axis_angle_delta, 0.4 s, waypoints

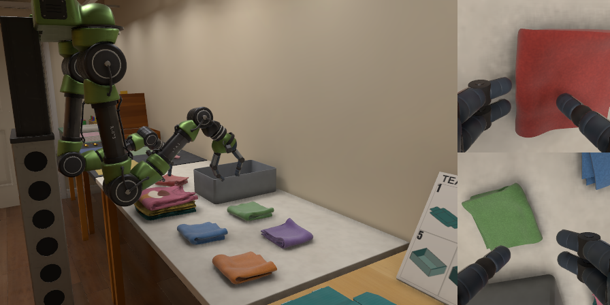R 493 -212 173, 14 0 -99, -97 18 -14, 43, tips 0 -31 145, 12 29 147, -12 30 147. L 426 315 54, 14 9 -99, 84 51 16, 42, tips 0 30 145, 12 -29 147, -12 -29 147. Base. Camera -128 -1389 538, 46 86 -21, 88 -47 -3

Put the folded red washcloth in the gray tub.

right position: 0.0 0.0 0.0; rotation: -0.14 -0.99 -0.06 0.1; gripper: 4.3; thumb: 0.0 0.0 0.0; middle: 0.0 0.0 0.0
left position: 0.0 0.3 -3.0; rotation: 0.11 -0.24 0.96 0.7; gripper: 4.1; thumb: 0.0 0.0 0.0; index: 0.0 0.0 0.0; middle: 0.0 0.0 0.0
base: 0.0 0.0 0.0
